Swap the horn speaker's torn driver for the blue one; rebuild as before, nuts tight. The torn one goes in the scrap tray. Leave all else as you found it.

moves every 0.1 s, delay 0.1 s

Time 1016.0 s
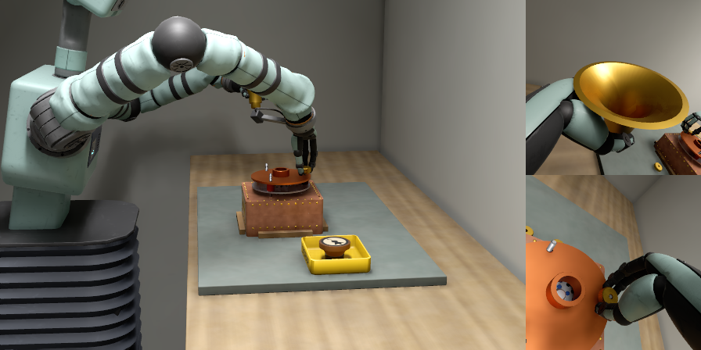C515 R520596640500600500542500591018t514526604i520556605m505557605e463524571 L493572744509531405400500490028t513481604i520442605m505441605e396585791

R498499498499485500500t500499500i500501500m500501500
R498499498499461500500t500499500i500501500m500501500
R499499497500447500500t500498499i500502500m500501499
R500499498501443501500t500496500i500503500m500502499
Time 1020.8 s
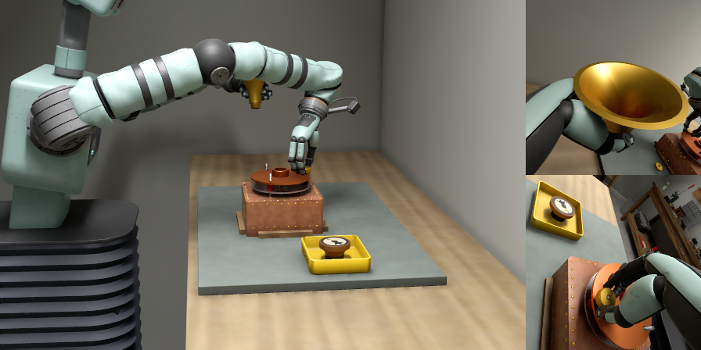C515 R521596640499600499426499433018t509524604i519555605m505554604e474543623 L493572744509531405400500490028t513481604i520442605m505441605e396584791

R497500495500548499500t508519493i499496498m500496498e504523498
R497500495500543500500t508520493i499495498e504512489
R496500494500539500500e507499475
R496500494500537500500e505491463
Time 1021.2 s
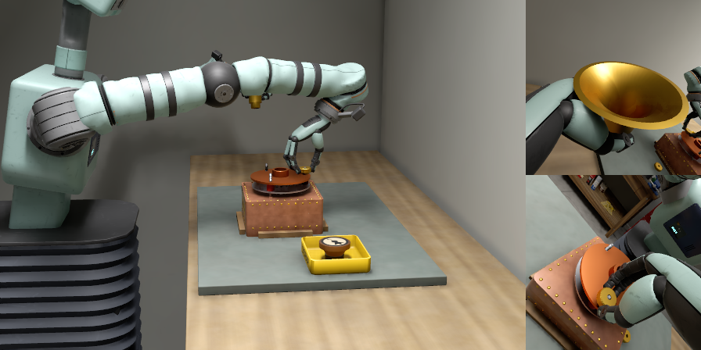C515 R521596640500600499400500496018t510524604i519556604m505555604e477547618 L493572744509531405400500490028t513481604i520442605m505441605e396585791

R496500494500541499500
R496499494500547499500
R496499495501553499500t505518494i500493498m500492497
R496499496502556500500
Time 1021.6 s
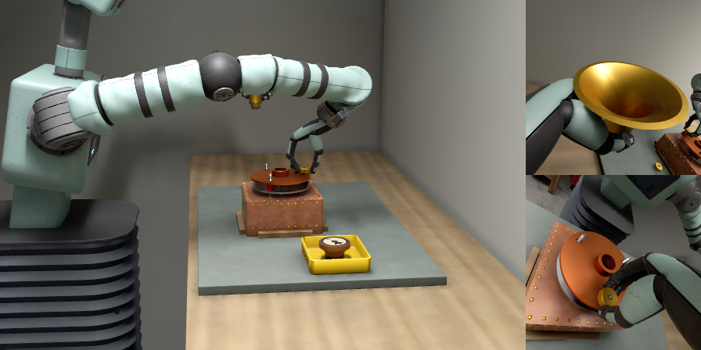C515 R521596640501600498418502557018t510525604i519556604m505557604e476539594 L493572744509531405400500490028t513481604i520442605m505441605e396584791

R497499498502558500500
R497498498501559500500e478477457
R497498498501558499500
R498499498501558499500
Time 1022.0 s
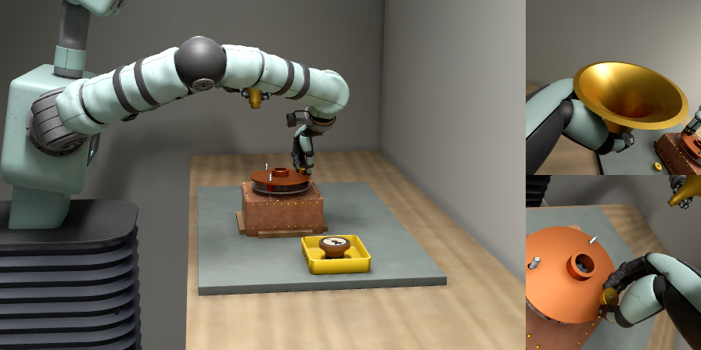C515 R520596639500600498492502600018t509526603i520556604m505558605e467528575 L493572744509531405400500490028t513481604i520442605m505441605e396585791

R498498498502545500500
R498498498502522500500
hold
Rt504516495i498492498m499489496
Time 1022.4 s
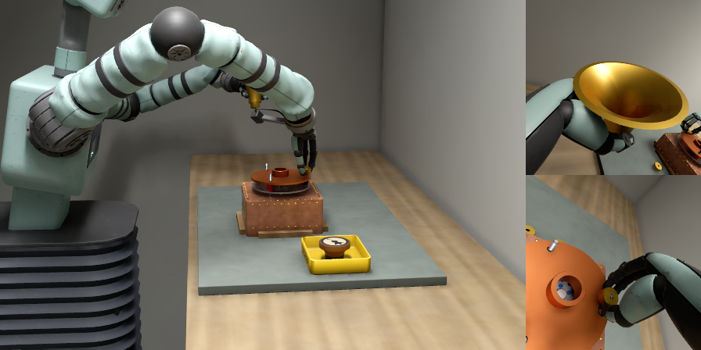C515 R520596640500600500542500591018t510526603i521556604m505558605e462520575 L493572744509531405400500490028t513481604i520442605m505441605e397585791

hold
Rt502508498i499496499m500494498
Rt499500500i500499500m501500500
R499499498499488500500t500499500i500501500m501501500
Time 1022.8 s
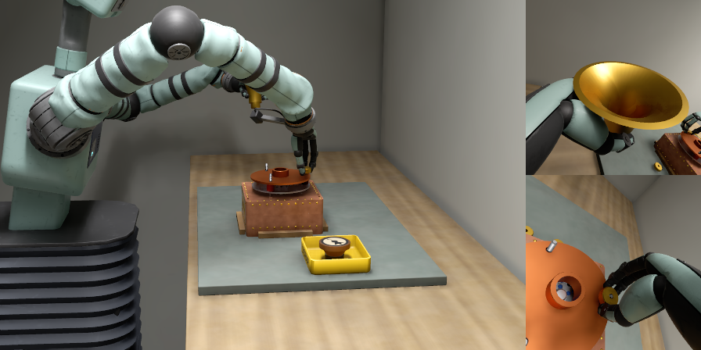C515 R520596640500600500542500591019t510526604i520557605m505558605e462520575 L493571744509531405400500490028t513481604i520442605m505441605e397585791

R499499498499464500500t500499500i500501500m500502500
R499500497500448500500t500498500i500502500m500502500e526538508
R500499498501443500500t500497500i500503500m500502500
R499499500501442500500
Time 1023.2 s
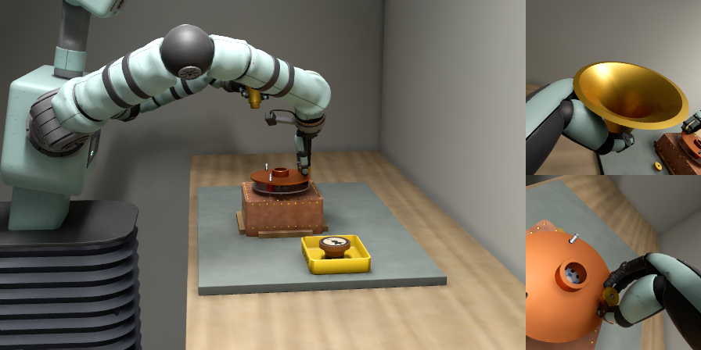C515 R521596639500600499486501599024t510524604i521560605m505561605e471533578 L493571744509531405400500490028t513481604i520442605m505441605e396585791

R498499500500443500500
R497499500499443501500t500498500i500499500
R497499499499444501500t501497500m500499500
R497498500500449500500t502496500i500499500
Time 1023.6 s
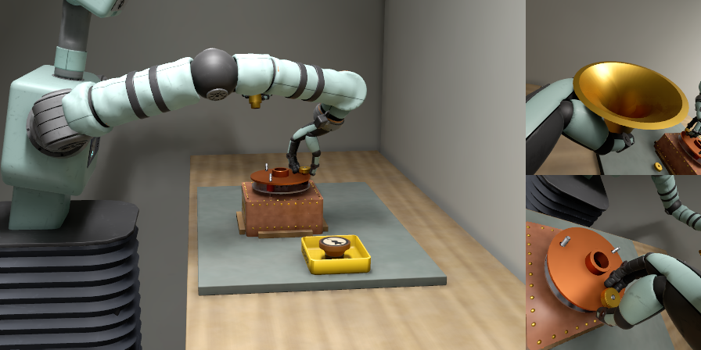C515 R521597639500600500415500553027t510521604i521560605m505562605e478543602 L493572744509531405400500490028t513481604i520442605m505441605e396585791

R497497500500458500500i500501500
R497498500499464500500
R496499500499463499500e492508537
R496499499499454499500e491496528
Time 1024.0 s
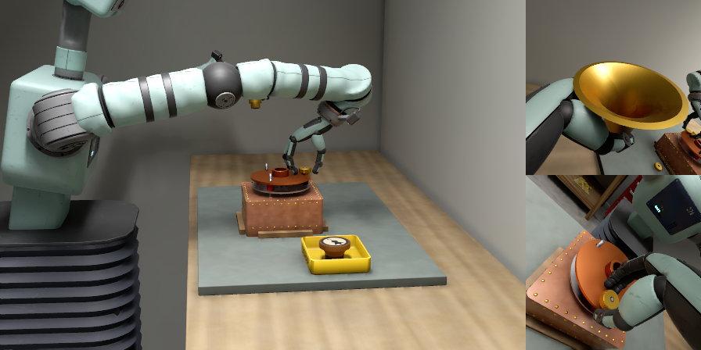C515 R521597640499600501400499493030t512518604i521561605m505559605e476549621 L493572744509531405400500490028t513481604i520442605m505441605e396585791

R496498496499446500500m501504501e492483510
R496498495499443500500t501500501e493471493
R497498497500442498500m501506502
R497498498500442498500m500501500
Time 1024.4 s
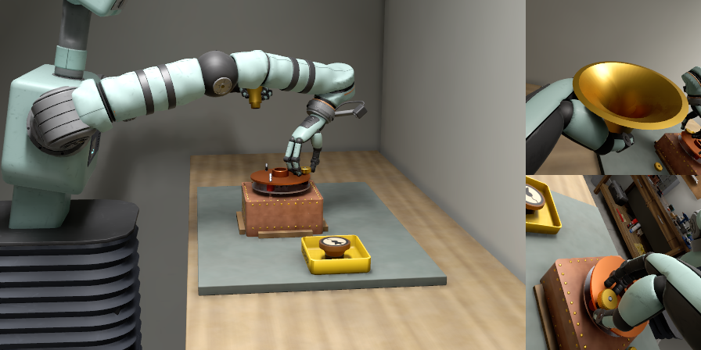C515 R521597639499600500436499423031t512518604i521561605m506561605e473537620 L493571744509531405400500490028t513481604i520442605m505441605e396585791

R498498499500443499500
R498498500500444500500
R498498499500444500500
R498498498500443500500
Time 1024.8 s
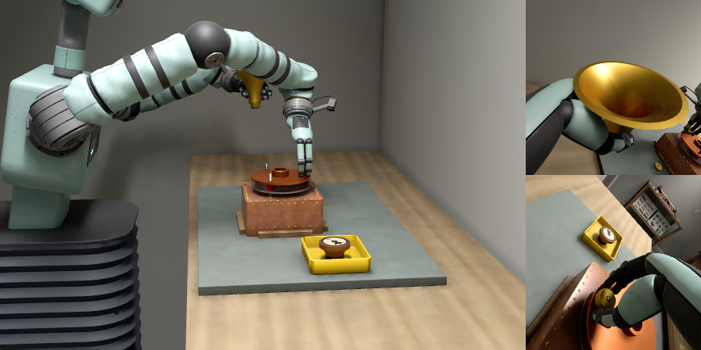C515 R520596640500600500519500402031t513517605i521561605m506561605e470524608 L493572744509531405400500490028t513481604i520442605m505441605e396585791

R498498498500443500500
R499499499500444500500e494496454
R499499499501444500500
R499499498501444501500
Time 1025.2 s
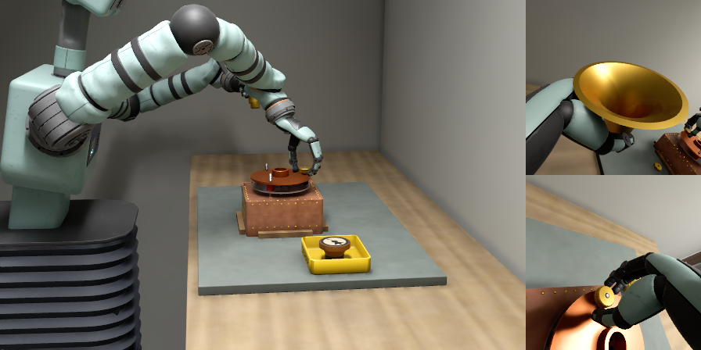C515 R520596640500600499588500452031t513518605i521561605m506561605e467521588 L493572744509531405400500490028t513481604i520442605m505441605e397585791

R499499498500444501500
R499500498500444500500
R499499498501449500500t500504499i499498500m500497500
R500499497501471500500t500506499i499496500m500495500
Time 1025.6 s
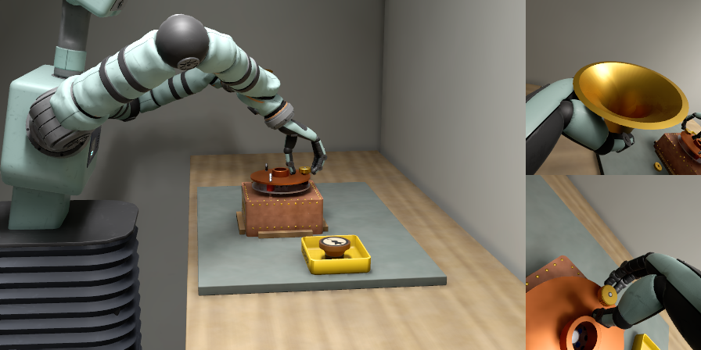C515 R520596640500600499594500535031t513518605i521561605m506561605e463527569 L493571744509531405400500490028t513481604i520442605m505441605e396585791

Rt500505500i500501500m499500500
Rt500503500i500501500m500501500
R499499499501507501500t499500500i500499500m500498499
R499499499501527501500t500506498i499495499m500494498
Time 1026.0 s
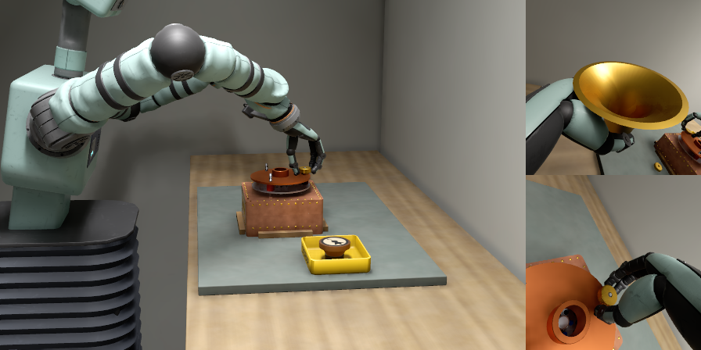C515 R520596639500600499587500548025t513523604i520561605m505561605e463527568 L493572744509531405400500490028t513481604i520442605m505441605e396585791

R499499499500546500500t501513496i499491499m500490498
R499499499500555500500t502517494i499490498m499490497
R499499500500557500500e510486552
R499499499499558499500t502516495i499490498m500492498
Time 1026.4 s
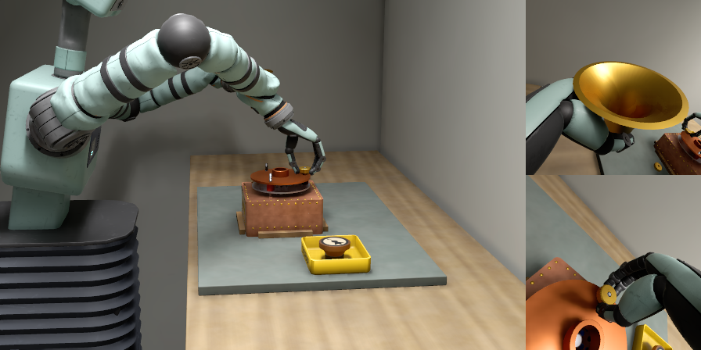C515 R520597640499600501598501482018t513526603i520558605m505555604e466521585 L493572744509531405400500490028t513481604i520442605m505441605e396585791

R500498498499558499500m500493498
R500499498499557500500t502517494
R500499497500557500500t502518494i498492498
R500499497500556500500
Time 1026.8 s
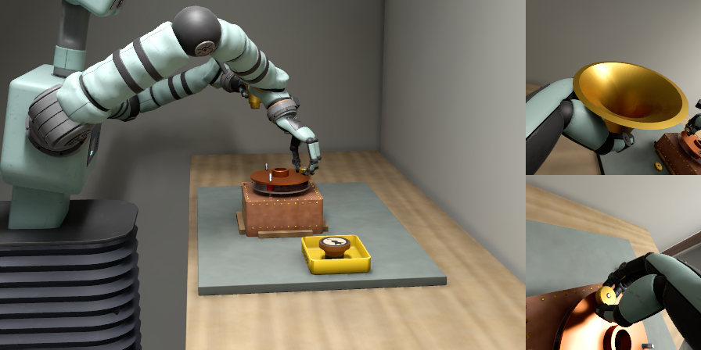C515 R520596640500600500549500413018t513524604i521556605m505554604e469523606 L493572744509531405400500490028t513481604i520442605m505441605e397585791

R499499496500556500500
R499499496500557500500
R499499496500557500500
R499499496500557500500t504520493i499495498m500496498
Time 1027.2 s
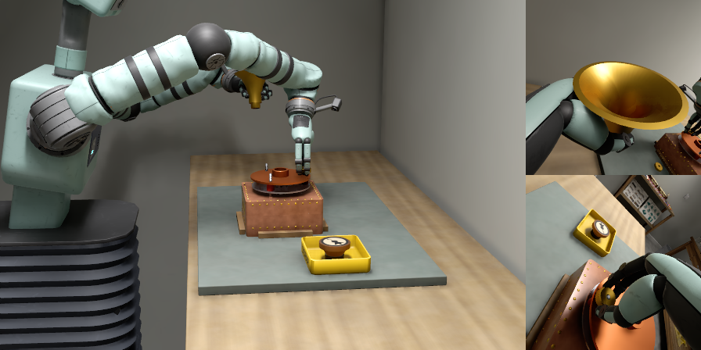C515 R521596640500600500464500407018t511523604i520555605m505553604e472534619 L493572744509531405400500490028t513481604i520442605m505441605e396584791

R498499495500556500500
R497500495500552500500
R497500495500548499500e506526500
R497499495500543499500e506514490
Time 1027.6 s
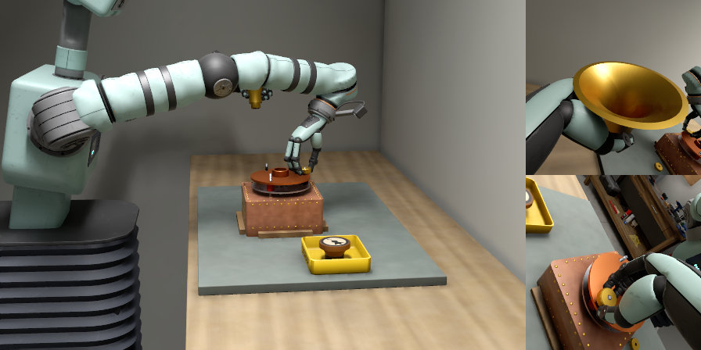C515 R521596640500600500407500463018t510524604i520556605m505555604e475548623 L493572744509531405400500490028t513481604i520442605m505441605e396584791

R496500494500538500500e506502476
R496500494501536500500e507492465
R496499494501539499500t507519494m500493498
R496499494501546499500
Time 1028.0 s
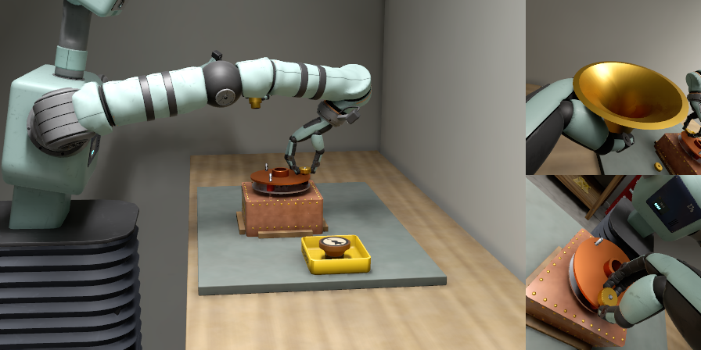C515 R521597640500600499402500521018t509525604i520556604m505555605e477544609 L493572744509531405400500490028t513481604i520442605m505441605e396585791

R496499495501552499500
R497499496501555499500t509519494m500492497
R497499497501557499500
R496499497502558499500e480478455
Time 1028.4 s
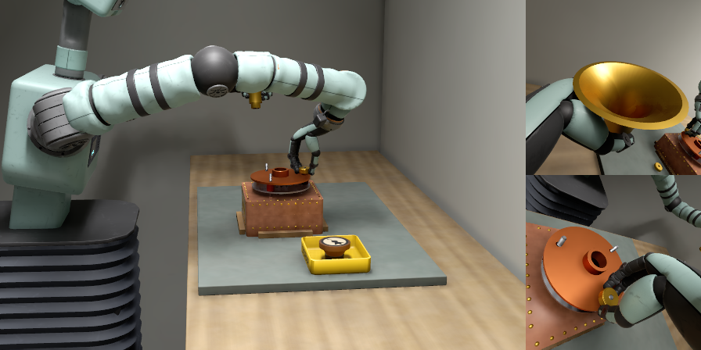C515 R521597640500600498446502584018t510526604i520556604m504556605e473535584 L493572744509531405400500490028t513481604i520442605m505441605e396585791

R496499497502558499500e476472467
R496499498501558499500e476467484
R496499498501548499500t505516494i499491498e480467500
R497498498502525499500
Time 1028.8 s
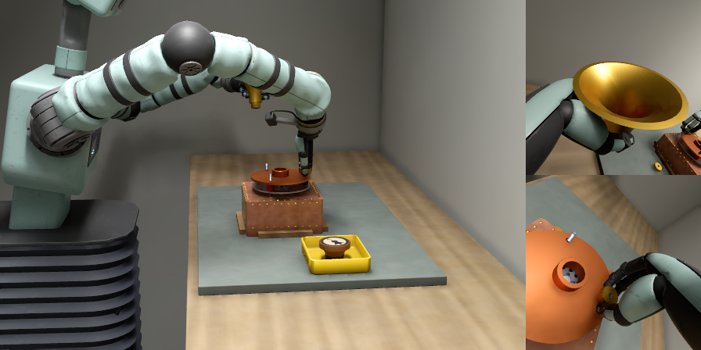C515 R521597639500600499529501596018t513527604i520558605m504557605e463521576 L493572744509531405400500490028t513481604i520442605m505441605e396585791

R497498498501508500500
hold
hold
R497499499t502509497i499494499m500494498
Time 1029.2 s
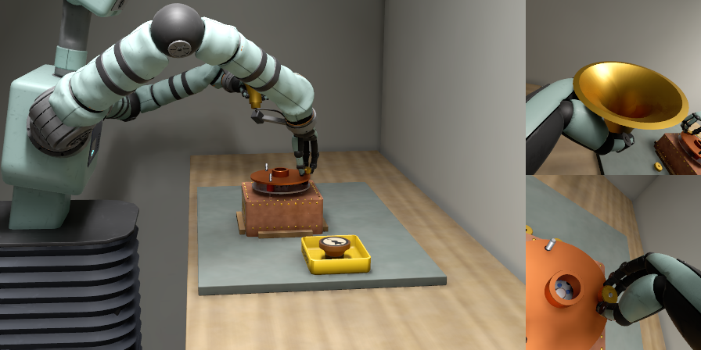C515 R521597639499600500543500590018t513527603i520558605m504557605e462519576 L493572744509531405400500490028t513481604i520442605m505441605e396585791

R497499499500496499500t500502500i500499500m500499500
R497499499500475499500t500499500i500501500m500501500
R498499499499453499500t500499500i500502500m500501500
R499499498500444500500t501499500i500503500m500501500
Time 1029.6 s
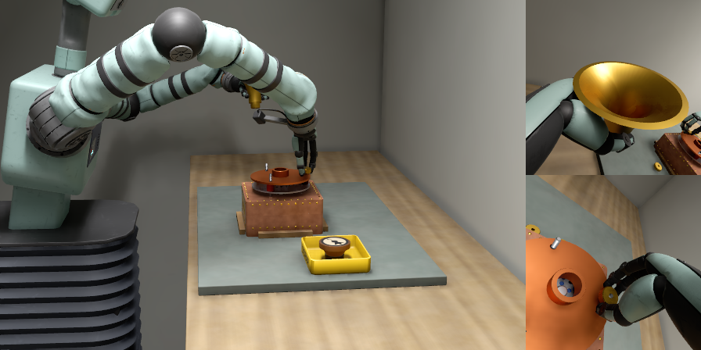C515 R520596639500600499518501598021t513525604i521559605m504559606e466527575 L493571744509531405400501490028t513481604i520442605m505441605e396585791

R499500498501442500500t500498500i500503500m500502500
R498499499501443500500t500497500
R498499499500443501500i500499500m501502500
R498499499499444501500t500498500
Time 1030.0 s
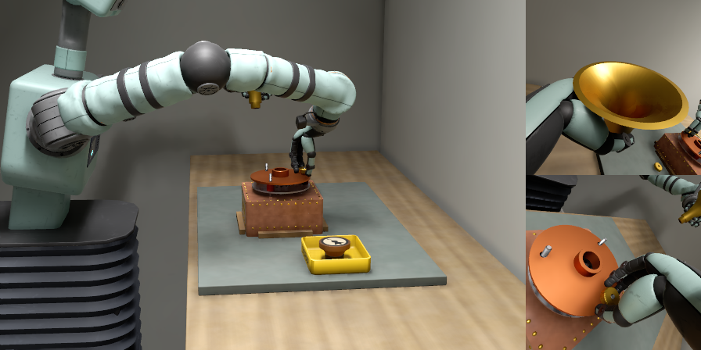C515 R521597639501600500436500577026t513523604i521562605m504561605e476539592 L493572744509531405400500490028t513481604i520442605m505441605e396585791

R498499500499446500500t500497500
R497499500499456500500
R496499500499467500500m500499500
R496498499499473500500
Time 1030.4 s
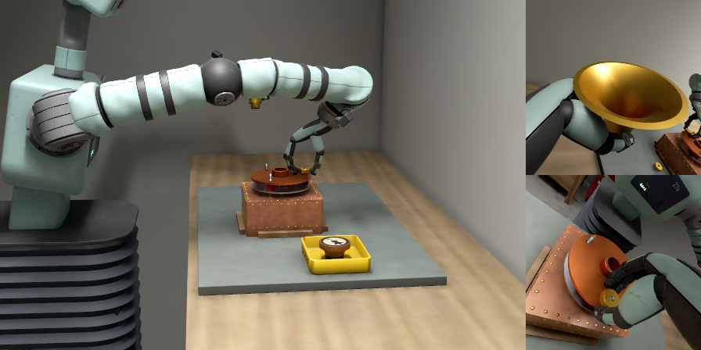C515 R521597639500600500401500515028t513520604i520560605m505562605e477547614 L493572744509531405400500490028t513481604i520442605m505441605e396585791

R496499498500474499500t500499500
R496499499500465499500
R496499497499453500500
R496499497499445500500m501505500
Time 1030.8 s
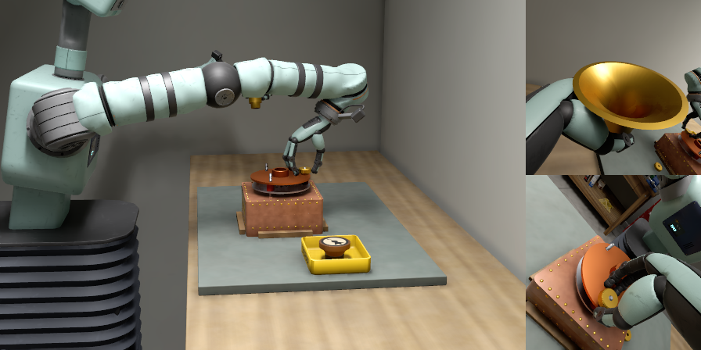C515 R521597640500600500406500467026t513519604i520560605m504556604e475546623 L493572744509531405400500490028t513481604i520442605m505441605e396585791

R496499497500442500500m501507501
R496498497500442500500e494467484
R497498498500443500500m500501500e494470479 Le505505498
R498498499501443500500t499501500m500499500
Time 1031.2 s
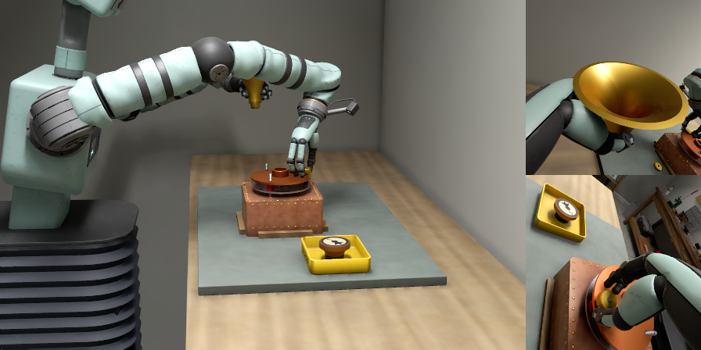C515 R520597639500600499465499406031t514517604i520560605m505563605e472531617 L493571744509531405400501490028t513481604i520442605m505441605e397585791

R498499500501443500500
R498498499500443500500
R498498498500444500500i500501500 Lm500506499
R498499499501444500500
